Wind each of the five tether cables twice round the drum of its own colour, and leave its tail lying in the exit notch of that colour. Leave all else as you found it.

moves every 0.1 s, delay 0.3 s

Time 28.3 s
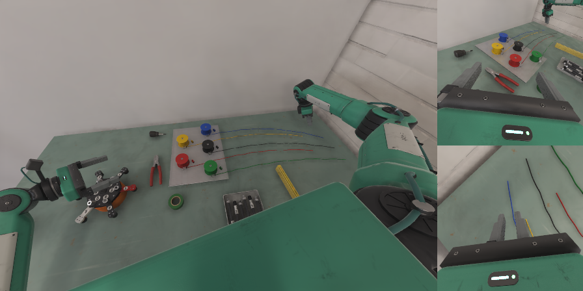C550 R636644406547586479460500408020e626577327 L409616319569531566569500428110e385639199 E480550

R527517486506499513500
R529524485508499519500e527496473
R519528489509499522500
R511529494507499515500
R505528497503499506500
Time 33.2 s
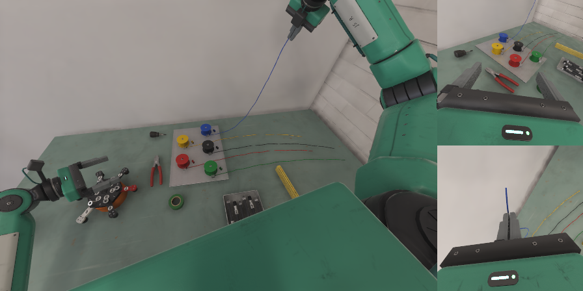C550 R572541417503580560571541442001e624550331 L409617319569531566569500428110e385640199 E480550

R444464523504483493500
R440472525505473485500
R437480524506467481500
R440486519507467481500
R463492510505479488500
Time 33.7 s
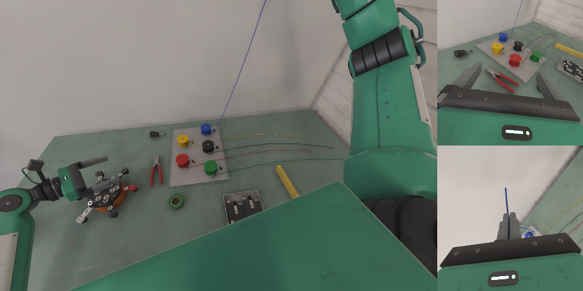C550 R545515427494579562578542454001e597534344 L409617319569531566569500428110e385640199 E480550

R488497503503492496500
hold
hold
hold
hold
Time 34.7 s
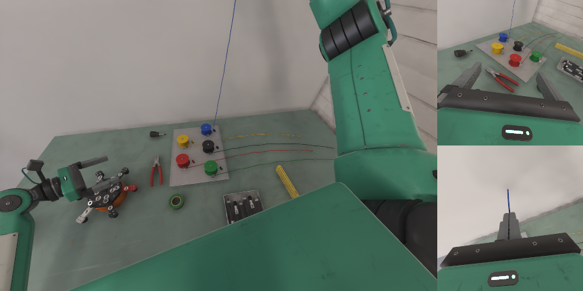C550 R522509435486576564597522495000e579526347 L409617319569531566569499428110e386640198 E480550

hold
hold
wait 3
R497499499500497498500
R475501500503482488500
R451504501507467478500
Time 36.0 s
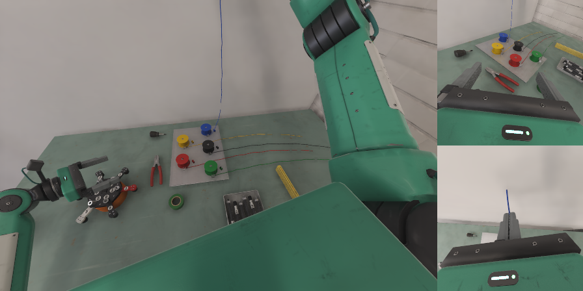C550 R501512435480576562590489543000e569524347 L409617319569531566569499428110e386640198 E480550

R451535489514458473500
R454539487515459473500
R458543484515459473500
R463546476515459472500
R469548467515459473500
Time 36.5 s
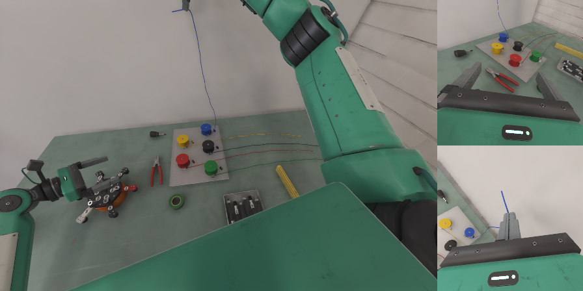C550 R472527430471574561518442579000e557528349 L409617319569531566569500428110e386640198 E480550

R477546456514460474500
R487541447513460474500
R499533441513460473500
R510527439514459473500
R522521441514459473500
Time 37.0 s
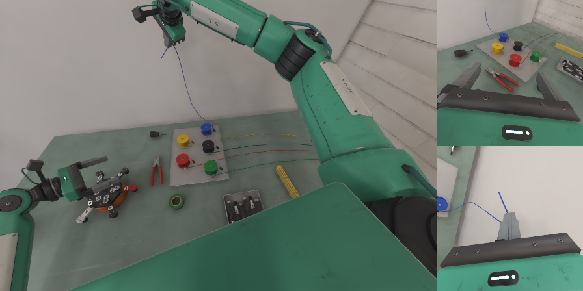C550 R455552413464574556435437542000e557538352 L409617318569531566569499428110e386640198 E480550

R532517444513460472500
R544515450513461473500
R554514457512463473500
R562512467512465473500
R568509476511467474500
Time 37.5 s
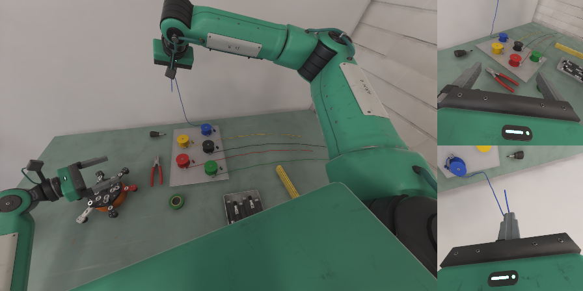C550 R463565382464579549408479466000e572539351 L409617318569531566569499428110e386640198 E480550

R572507486507472476500
R574504496503479478500
R573503505500490484500
R572503512499501490500e550507472
R571504520500509494500
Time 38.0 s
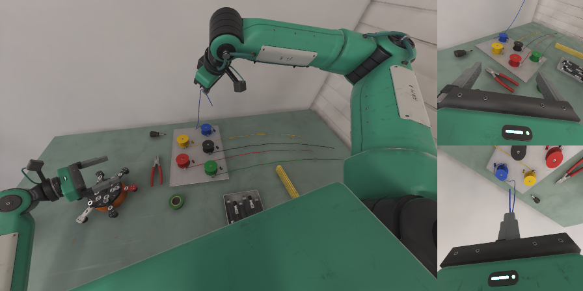C550 R497572368474585545446526420000e600538344 L409617319569531566569500428110e386640199 E480550

R568505526502513497500
R564507533504514499500
R560509539506514501500
R555511544507514501500e523512479
R551513547506514501500
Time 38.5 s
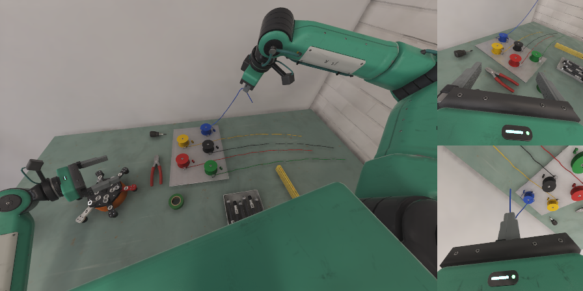C550 R533575378489588547444534424000e625543329 L409616319569531566569500428110e385640199 E480550

R547516549505513501500
R546522548505512502500
R546530543505510501500
R545538535504509500500
R542545526503507499500
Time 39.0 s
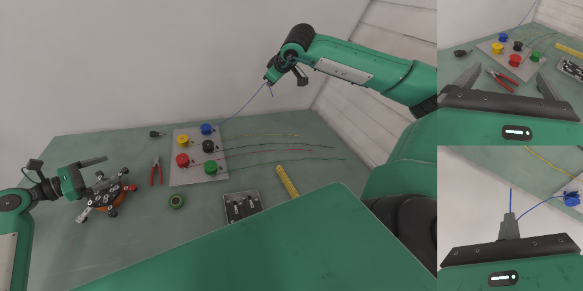C550 R562583403500582557428539443000e637550319 L409616319569531566569500428110e385640199 E480550

R540551519501506499500e505509494
R537556513499506500500
R534560510496508502500
R529563508494510505500
R523564508493511506500
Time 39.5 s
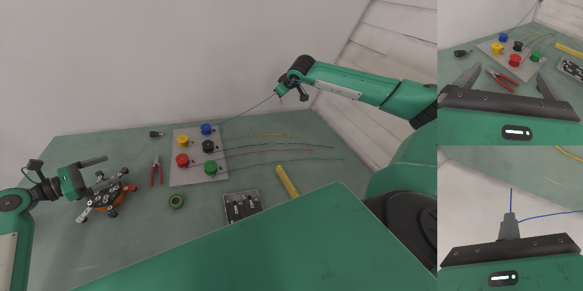C550 R585607418508580559421541455000e640557315 L409616319569531566569500428110e385640199 E480550

R518564508493511506500
R513562508494510506500e481514521
R509554507496508505500
R505542506499505503500
R502524502500503501500
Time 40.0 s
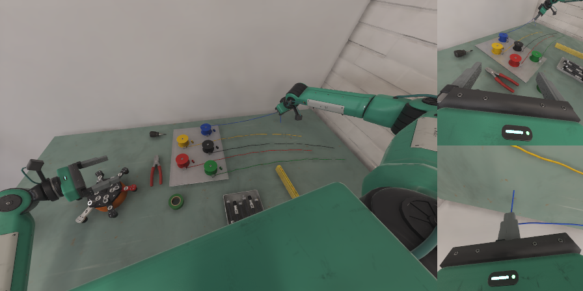C550 R598642423510588547410529466000e637564319 L409617319569531566569500428110e385640199 E480550

hold
hold
hold
hold
hold
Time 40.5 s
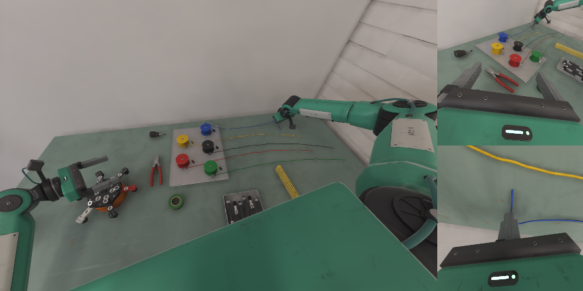C550 R601658425510589544407524472000e631569325 L409617319569531566569500428110e385640199 E480550

R499498500
hold
hold
R500498499
hold
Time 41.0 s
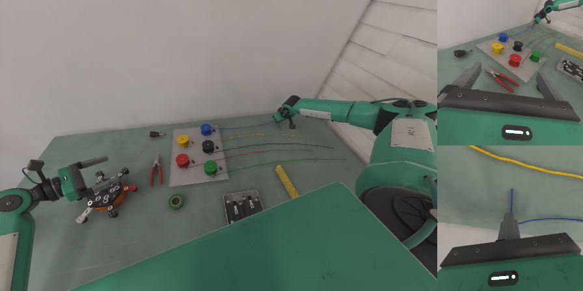C550 R600657426510589544407525472000e631569325 L409617319569531566569500428110e385640199 E480550

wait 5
R500499499500500500520
hold
hold
R499498499
hold
R497490499501510504500
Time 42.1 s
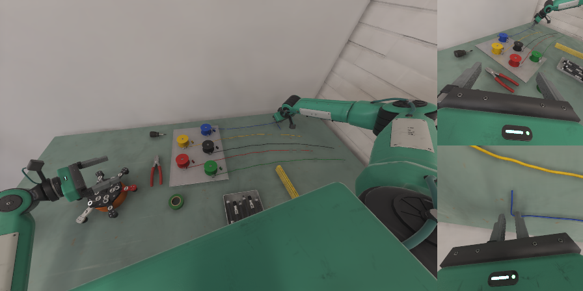C550 R600657426510589544407524472020e631569325 L409617319569531566569500428110e385640199 E480550

R494477498503525509500
R492472497505538514500
R490477497506546516500
R488483498507549517500
R486485499508550518500
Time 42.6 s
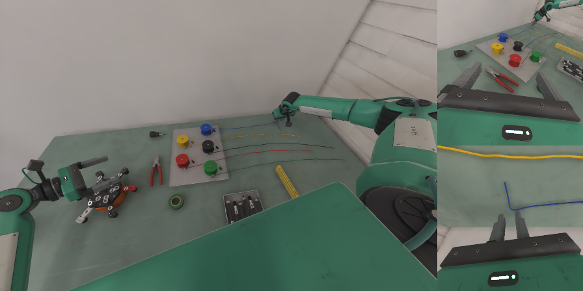C550 R599651425513589544401516496020e631568324 L409617319569531566569500428110e385640199 E480550

R486486500510550518500e490500509
R486487500511550517500e487501512
R486489500511550516500e485503513
R486491500512550516500e485505512
R486492500513550516500e485506511
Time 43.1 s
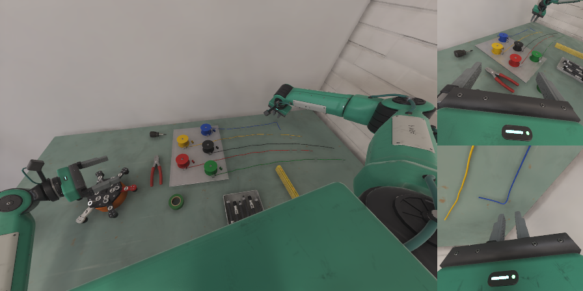C550 R592643425523588541438481576020e629568327 L409617319569531566569500428110e385640199 E480550

R487493500514550516500e484506512
R488494500514550515500
R489495500515550514500
R490496499516550513500
R490498498517549512500
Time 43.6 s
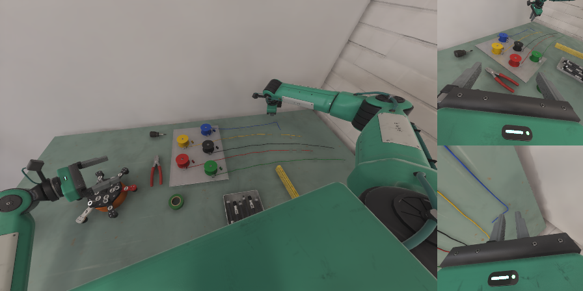C550 R585639426533588535530455584020e622570333 L409617319569531566569500428110e385639199 E480550

R492499498518549512500
R493500497518550511500
R494501496518550510500
R494502496519549509500
R495503495520549509500
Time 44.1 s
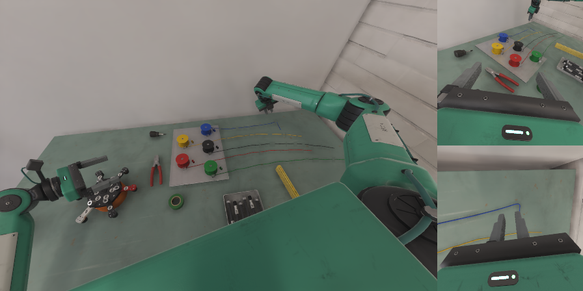C550 R579638425542587526590456499020e612576338 L409616319569531566569500428110e385640199 E480550

R497504495521549508500e486509506
R498505495521549506500
R500505495521549506500
R500505495515537504500
R501502497507517502500
